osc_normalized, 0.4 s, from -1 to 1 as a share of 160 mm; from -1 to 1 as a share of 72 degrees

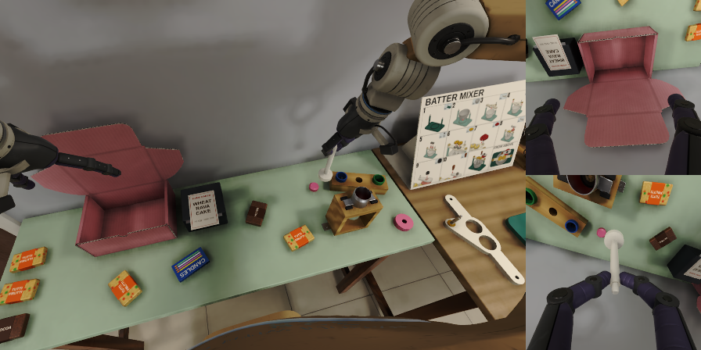R 428 -283 275, 29 9 -95, -28 96 0, 6, tips 0 -9 145, 0 13 146. L 437 250 332, 34 -3 -94, 7 100 0, 126, tips 0 75 146, 0 -74 147. Base. Camera 89 -19 692, 59 -16 -80, -26 -97 0

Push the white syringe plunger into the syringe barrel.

[-0.356, -0.387, 0.145, -0.004, 0.000, 0.038, 1.00, 0.000, 0.000, 0.000, 0.000, 0.000, 0.000, -0.002, -0.004, 0.002, 0.000, 0.000, 0.000, -1.00, 0.000, 0.000, 0.000, 0.000, 0.000, 0.000, 0.000, 0.000, 0.000]
